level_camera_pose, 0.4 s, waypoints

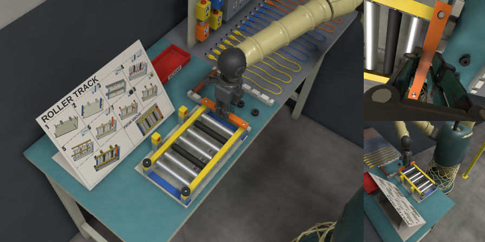R 146 1063 795, 0 100 0, 63 0 78, 21. Base. Camera 1151, 0 82 58, 100 0 0
R536766449500600500563500578021 B500500500

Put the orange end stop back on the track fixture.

R536768449500600500563500578011
